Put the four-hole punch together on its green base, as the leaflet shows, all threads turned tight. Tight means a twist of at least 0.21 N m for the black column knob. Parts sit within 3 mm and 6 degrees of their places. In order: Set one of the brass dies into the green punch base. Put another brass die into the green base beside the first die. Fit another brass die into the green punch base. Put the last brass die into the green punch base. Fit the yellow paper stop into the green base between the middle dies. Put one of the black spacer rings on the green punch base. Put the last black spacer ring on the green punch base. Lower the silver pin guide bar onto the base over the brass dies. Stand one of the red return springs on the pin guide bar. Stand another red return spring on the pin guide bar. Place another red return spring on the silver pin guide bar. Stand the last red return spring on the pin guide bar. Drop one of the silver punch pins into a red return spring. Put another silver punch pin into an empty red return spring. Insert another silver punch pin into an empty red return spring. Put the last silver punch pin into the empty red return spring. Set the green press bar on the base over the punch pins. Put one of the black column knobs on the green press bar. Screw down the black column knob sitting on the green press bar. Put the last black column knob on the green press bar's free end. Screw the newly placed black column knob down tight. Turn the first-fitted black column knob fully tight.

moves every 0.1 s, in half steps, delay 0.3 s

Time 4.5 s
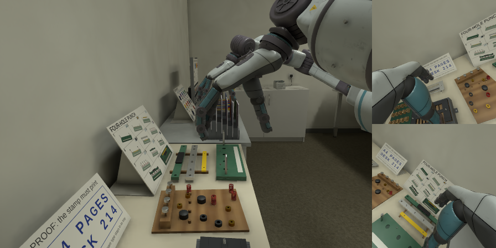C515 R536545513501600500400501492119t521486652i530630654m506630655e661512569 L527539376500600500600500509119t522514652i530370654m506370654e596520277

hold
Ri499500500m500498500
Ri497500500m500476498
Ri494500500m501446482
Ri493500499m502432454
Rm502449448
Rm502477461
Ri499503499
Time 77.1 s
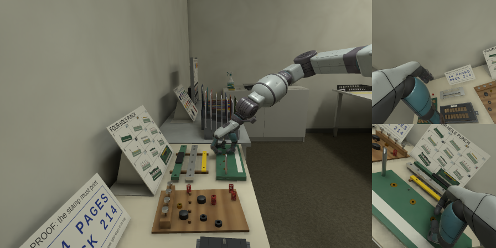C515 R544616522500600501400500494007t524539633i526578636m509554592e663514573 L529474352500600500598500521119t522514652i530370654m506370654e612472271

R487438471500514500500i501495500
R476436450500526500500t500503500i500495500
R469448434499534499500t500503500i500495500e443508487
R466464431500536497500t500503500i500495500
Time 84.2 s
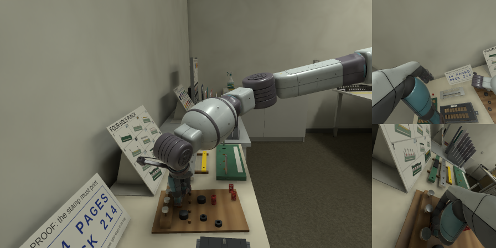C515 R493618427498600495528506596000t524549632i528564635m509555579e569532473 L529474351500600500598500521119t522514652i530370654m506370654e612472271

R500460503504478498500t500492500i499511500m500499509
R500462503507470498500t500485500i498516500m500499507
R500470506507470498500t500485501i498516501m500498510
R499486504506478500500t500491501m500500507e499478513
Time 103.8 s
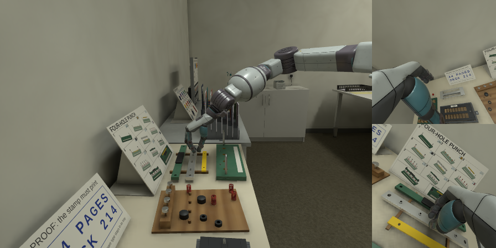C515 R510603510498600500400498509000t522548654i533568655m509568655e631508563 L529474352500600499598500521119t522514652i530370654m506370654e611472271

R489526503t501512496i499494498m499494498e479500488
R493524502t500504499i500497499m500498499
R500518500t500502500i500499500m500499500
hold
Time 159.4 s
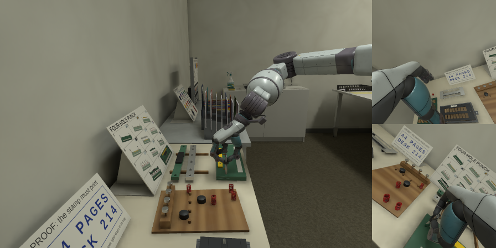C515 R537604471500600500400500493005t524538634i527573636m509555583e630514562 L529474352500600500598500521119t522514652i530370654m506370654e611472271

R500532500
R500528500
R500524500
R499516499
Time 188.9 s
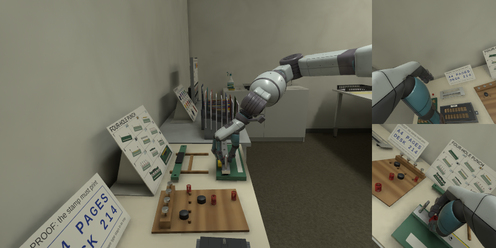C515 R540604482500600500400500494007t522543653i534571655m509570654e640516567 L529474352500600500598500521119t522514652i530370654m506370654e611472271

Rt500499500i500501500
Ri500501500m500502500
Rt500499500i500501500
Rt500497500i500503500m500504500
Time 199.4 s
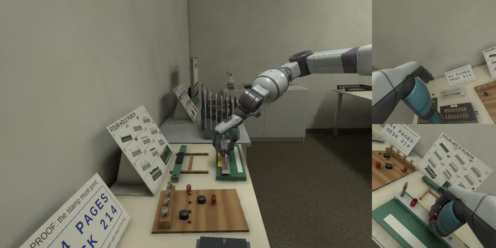C515 R543604502500600500400500494007t521544653i533573655m509570654e655513572 L529474352500600500598500521119t522514652i530370654m506370654e611472271

hold
Rt500499500i500502500m500502500
Rt500499500m500502500
Rt500497500i500503500m500504500
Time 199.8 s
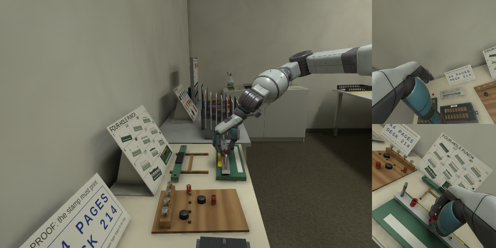C515 R543604502500600500400500494009t521543653i534574655m509570654e655513572 L529474352500600500598500521119t522514652i530370654m506370654e611472271

Rm500503500
Ri500501500m500504500
hold
hold
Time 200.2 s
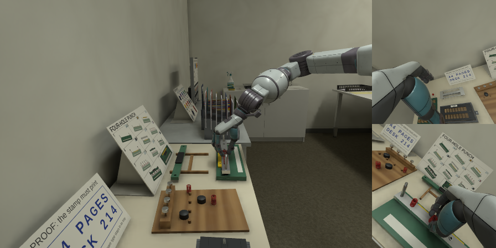C515 R543604502500600500400500494013t521541653i534576655m509573654e655513572 L529474352500600500598500521119t522514652i530370654m506370654e611472271

hold
R500480497t500497500i500502500m500503500
R496460493t500496500i500504500m500504500
R477452469500502500500
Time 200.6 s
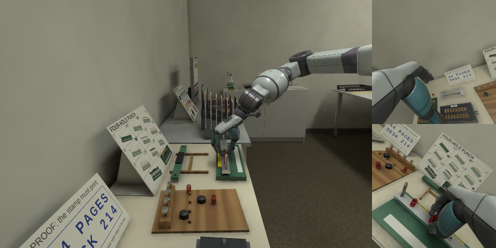C515 R543604502500600500400500494017t521539653i534577655m509577654e655513572 L529474352500600500598500521119t522514652i530370654m506370654e611472271

R458460440500506500500
R442474419500506500500e405500467
R433484411500508500500
R430490408500508500500
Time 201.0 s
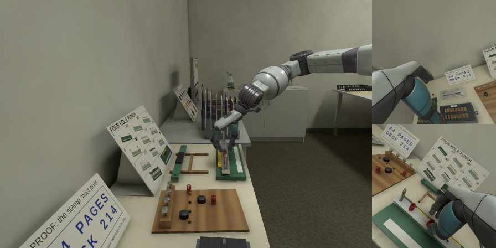C515 R541598499500600500400500495024t521536653i534580655m509580654e654512571 L529474352500600500598500521119t522514652i530370654m506370654e611472271

R436498408500508500500
R437502409501508501500
R436504408501508501500
R433506408500508500500e404506430
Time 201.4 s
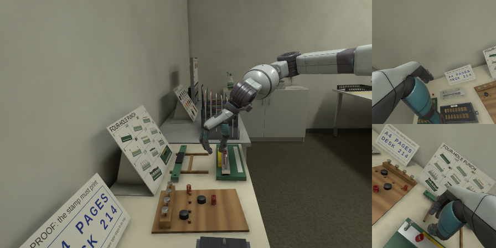C515 R527594482500600500400500501025t521536653i534581655m509581654e633513563 L529474351500600499598500521119t522514652i530370654m506370654e611472271

R434512409500508500500
R437516412500506503500
R443522418500506503500
R459528444
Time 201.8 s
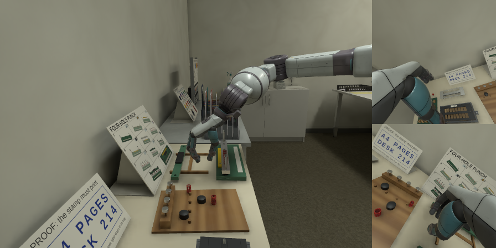C515 R514595463501600500400501506025t521536653i534581655m509581654e611516550 L529474352500600499598500521119t522514652i530370654m506370654e611472271

R478532471e472514465
R493522490500502503500e490504487
hold
hold
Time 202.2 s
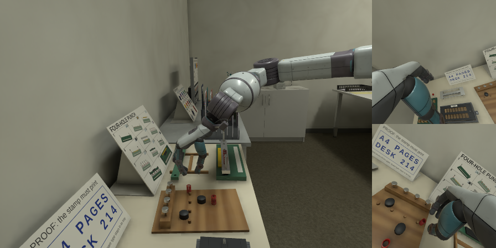C515 R502599446501600500401501511025t521536653i534581655m509581654e596520535 L529474351500600499598500521119t522514652i530370654m506370654e611472271

hold
hold
hold
R497518497
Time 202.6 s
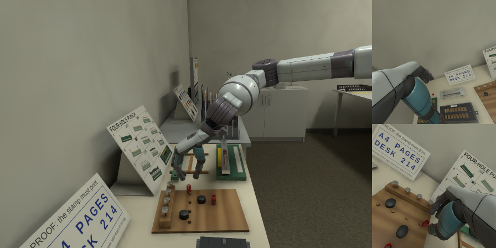C515 R501602445500600500401500512025t521536653i534581655m509581654e595520533 L529474352500600499598500521119t522514652i530370654m506370654e611472271

R497536494
R500548494
R498544496
R499536499
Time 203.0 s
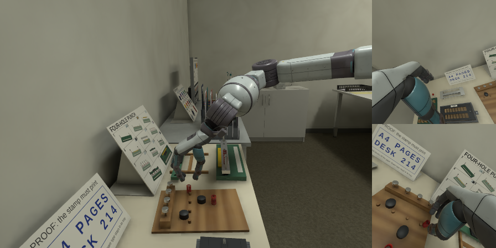C515 R501604445500600500401500512025t521536653i534581655m509581654e594521533 L529474352500600500598500521119t522514652i530370654m506370654e611472271

R500526500
R501512501
hold
hold
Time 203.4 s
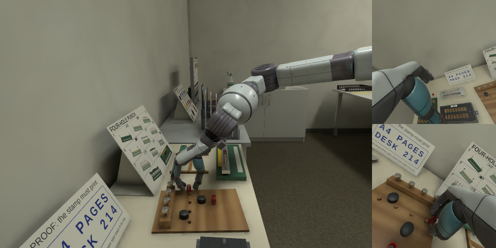C515 R500613444500600500401500512025t521536653i534581655m509581654e594526531 L529474352500600500598500521119t522514652i530370654m506370654e611472271

Rt501503500i500497500m500499500
Rt501506500i500494500m500495500
Ri500494500
Rt500505500i500493500m500495500
Rt500504500i500494500m500495500
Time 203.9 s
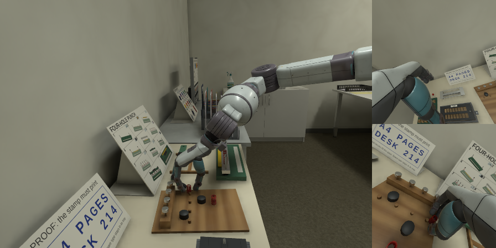C515 R501614444500600500401500512023t521537653i534580655m509580654e594527531 L529474352500600500598500521119t522514652i530370654m506370654e611472271

Rt500504500i500493499m500495500
Rt500499500i500498499m500495500
Rt500499500m500495500
Rt500504499i499498499m499500500
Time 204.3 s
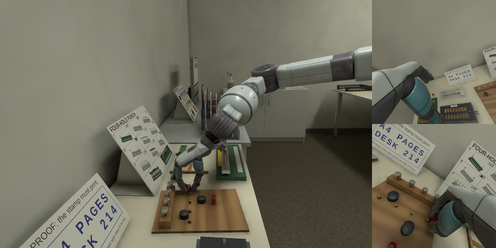C515 R501614444500600500401500512011t522542653i534573655m509575654e594527531 L529474352500600500598500521119t522514652i530370654m506370654e611472271

Rt501508498i499496499m499500499
Rt500507498m500501499
hold
Rt501504499
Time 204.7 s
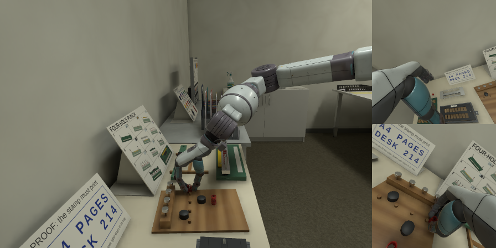C515 R501614444500600500401500512009t521542654i534571655m509571655e594527531 L529474352500600500598500521119t522514652i530370654m506370654e611472271

hold
hold
R500484500e500486503
R503466506e503476508
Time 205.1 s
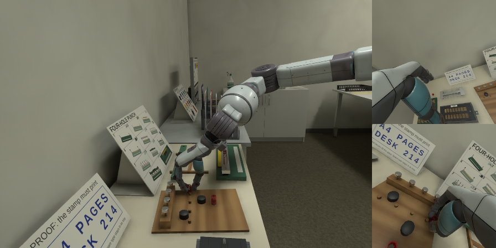C515 R501614444500600500401500512008t521543653i534571655m509572654e594527531 L529474352500600500598500521119t522514652i530370654m506370654e611472271

R512454522500498500500m500498499
R523456542
R531460557499496499500t501505499
R535464564499496499500
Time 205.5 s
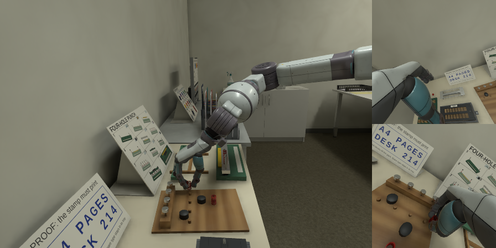C515 R501609445499600500401499511008t521543653i534571655m509572654e594524532 L529474351500600500598500521119t522514652i530370654m506370654e611472271

R537472569500496500500e556476557
R538476567500496500500
R538480567501494499500
R538482570500494497500
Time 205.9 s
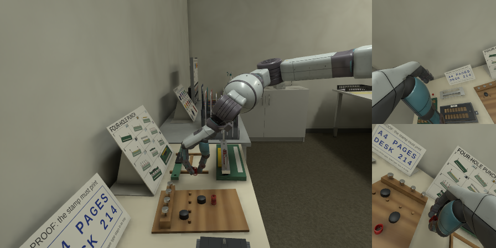C515 R508601457499600500400499509008t521543653i534571655m509571654e603520542 L529474352500600500598500521119t522514652i530370654m506370654e611472271

R537482571
R538484570500496500500
R541488570500496500500e567482542
R540490571500496500500
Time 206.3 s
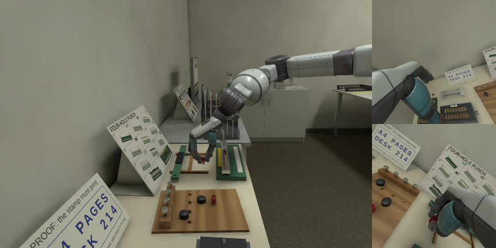C515 R515597470500600500400500505008t521543653i534571655m509571654e616516553 L529474351500600500598500521119t522514652i530370654m506370654e612472271

R540488571499496499500
R540490571500494497500
R540494571501494499500
R540496571500496500500
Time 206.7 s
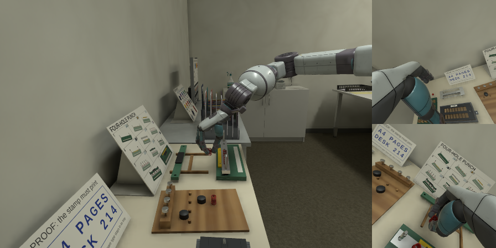C515 R524594484499600500400499503008t521543653i534571655m509571654e631513563 L529475352500600500598500521119t522514652i530370654m506370654e611472271

R540498571500496500500
R540500571499496499500
R540502571499496499500
R537508571500496500500t502506499
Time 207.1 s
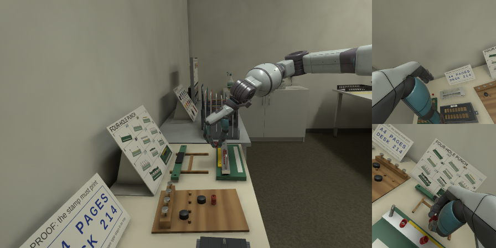C515 R533592501499600500400499499008t521543653i534571655m509571654e647512569 L529474352500600500598500521119t522514652i530370654m506370654e611472271

R534518563500496500500
R529526553501496499500
R518530534
R506530514
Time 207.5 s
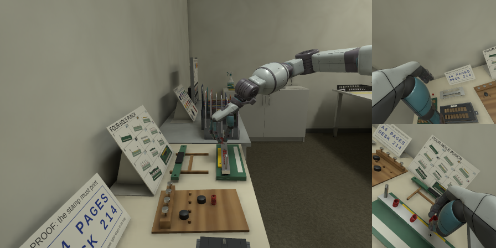C515 R542594516499600500400499495008t521543653i534571655m509571654e663511573 L529474352500600500598500521119t522514652i530370654m506370654e611472271

R500520503
R500508500
hold
hold
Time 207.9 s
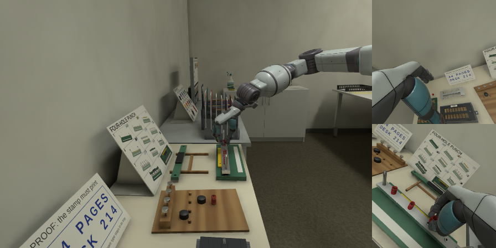C515 R545600522500600500400500494008t521543654i534571655m509571654e669511574 L529474352500600500598500521119t522514652i530370654m506370654e611472271

hold
R499500499499500499500
R494504497500500489500
R490508496501500479500
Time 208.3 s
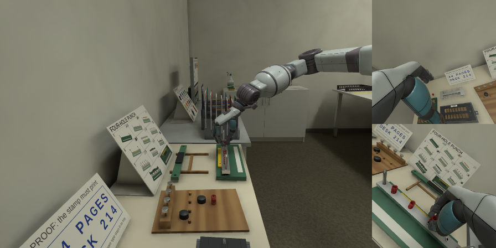C515 R545600522500600501400500494008t521543654i534571655m509571654e668511574 L529474352500600500598500521119t522514652i530370654m506370654e611472271

R487510496502500472500
R487510496504500473500e445500488
R491508497502500483500e462498491
R496506499e482496496
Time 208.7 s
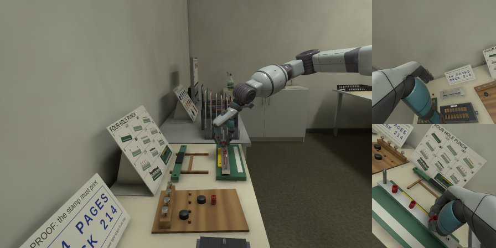C515 R544601521510599500401510494008t521543654i534571655m509571654e664511574 L529474352500600499598500521119t522514652i530370654m506370654e611472271

R504506501
R506500500
R510502501499500510500
R510504501499500521500
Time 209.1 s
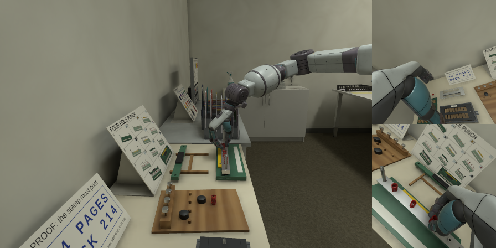C515 R543603521521598502402521494008t521543654i534571655m509571654e656511572 L529475351501600500598500521119t522514652i530370654m506370654e611472271

R511506503498500528500
R510504501498500528500
R508502500499500518500
R504502498499500507500
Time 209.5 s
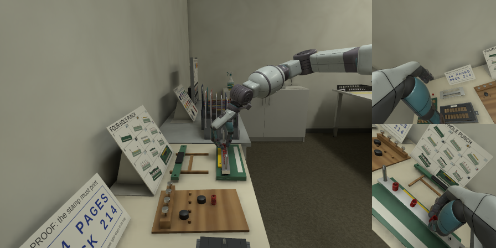C515 R545603521511599501401511494008t521543654i534571655m509571654e661511573 L529474352500600500598500521119t522514652i530370654m506370654e611472271

hold
hold
Rt501504499m500499500
Rt500502500i500499500
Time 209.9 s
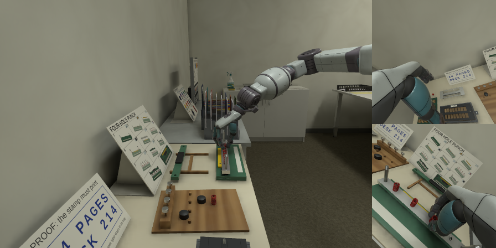C515 R545604521500600500400500494008t521543654i534571655m509571654e667511574 L529474352500600500598500521119t522514652i530370654m506370654e611472271

Rt500499500i500501500m500501500
hold
Rt500499500i500501500m500501500
Rt500499500i500501500m500502500
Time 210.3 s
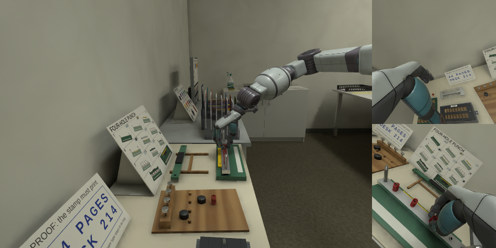C515 R545604521500600500400500494008t521543654i534572655m509572654e667511574 L529474352500600500598500521119t522514652i530370654m506370654e611472271

Rt500497500i500503500m500503500
Ri500503500m500504500
Ri500503500m500502500
hold
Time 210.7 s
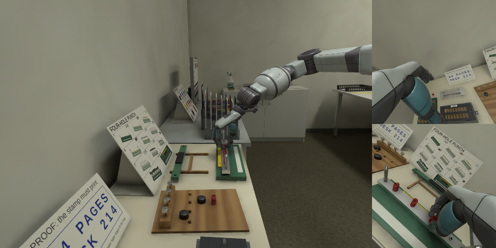C515 R545604521500600500400500494011t521541654i534573655m509573654e667511574 L529474352500600500598500521119t522514652i530370654m506370654e611472271

Rt501501499
hold
Ri500499500
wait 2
R500480500t500496500i500504499m500504500
R498458493500496500500t500495500i500505499m500505500
R492442468500488500500
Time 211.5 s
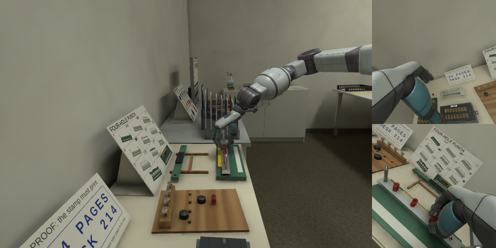C515 R545604521500600500400500494015t522540653i534576655m509576654e667511574 L529474352500600500598500521119t522514652i530370654m506370654e611472271

R485440438500478500500
R478450416500468500500
R473464402500462500500
R471474397500462500500
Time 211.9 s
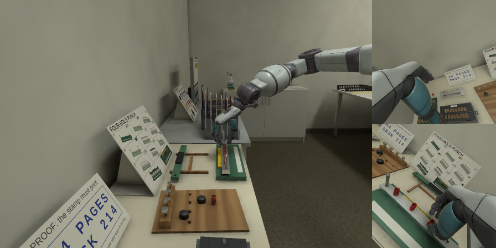C515 R545596519500600500400500490024t521536653i534580654m509580654e668510574 L529474352500600500598500521119t522514652i530370654m506370654e611472271

R472480396500462500500
R474484397499462499500e419496475
R474490397499462499500
R472492399500462500500
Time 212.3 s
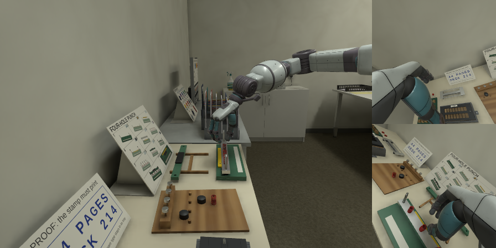C515 R539588499499600501406500466025t521535653i534580654m509581654e656511572 L529474351500600499598500521119t522514652i530370654m506370654e611472271

R474498397500462500500
R471500397500462500500
R474504397499462499500e413504452
R474508397497462500500e411502445
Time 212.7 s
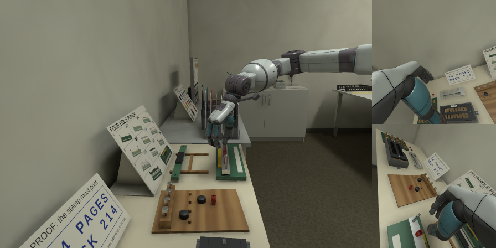C515 R533585477500600501419500441025t521535653i534580654m509581654e639511566 L529474352500600499598500521119t522514652i530370654m506370654e611472271

R472510399499462501500
R474518397500462500500
R472526399500462500500
R474540406500464500500e422528428
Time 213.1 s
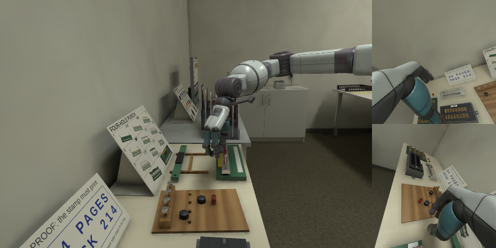C515 R527586456500600500439500421025t521535653i534580654m509581654e620512556 L529474352500600499598500521119t522514652i530370654m506370654e611472271

R479554418499470501500e435530432
R486556448499482501500
R494548477499492501500
R500528497
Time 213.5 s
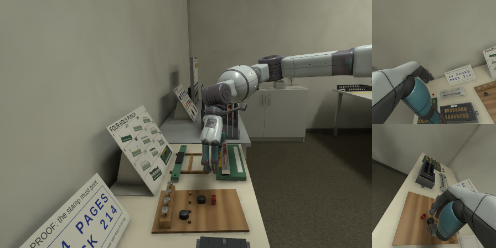C515 R522592435500600501463501407025t521535653i534580654m509581654e602516542 L529474351500600499598500521119t522514652i530370654m506370654e611472271

R500508500
hold
hold
R504518496
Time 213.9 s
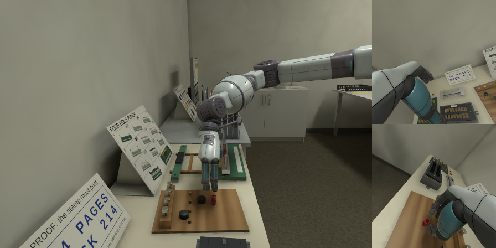C515 R520602428500600500472500404025t521535653i534581654m509581654e597522535 L529474351500600500598500521119t522514652i530370654m506370654e612472271

R508536491
R507548493
R501546496e494514492
R501538499
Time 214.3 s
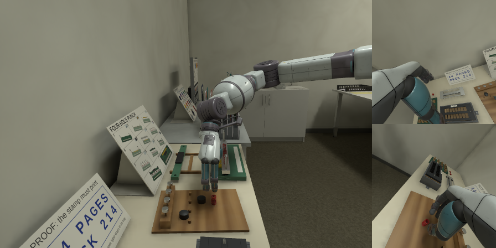C515 R520602427499600500472500404025t521535653i534581654m509581654e597522535 L529474351500600500598500521119t522514652i530370654m506370654e612472271

R501526499
R500512500500500500500
hold
hold
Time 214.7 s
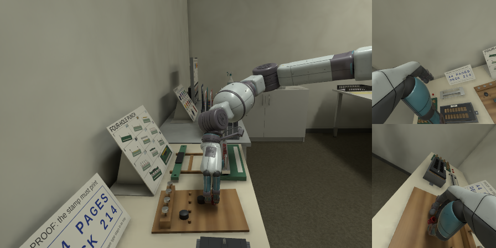C515 R521612426500600500472500404025t521535653i534581654m509581654e596526533 L529474352500600500598500521119t522514652i530370654m506370654e611472271

Rt500501500m500499500
Rt500504500i500497500m500496500
hold
Rm500496500
Rt500503500i500497500m500496500
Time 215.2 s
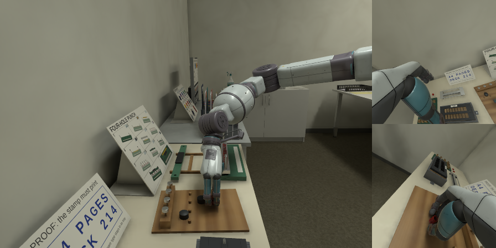C515 R521614426500600500472500404024t522536653i534580654m509581654e596527533 L529474352500600500598500521119t522514652i530370654m506370654e611472271

Ri500497500m500496500
Rt500503500i500497500m500496500
Rt500503500i500496500m500495500
Rm500495500
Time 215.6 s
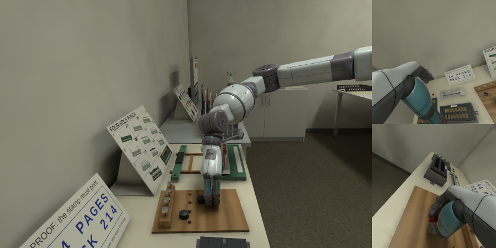C515 R521614426500600500472500404016t522540653i534577654m509575654e596527533 L529474352500600500598500521119t522514652i530370654m506370654e611472271

Rt499498500i500496500m499500500
Ri499496500
hold
Ri500496500m500501500
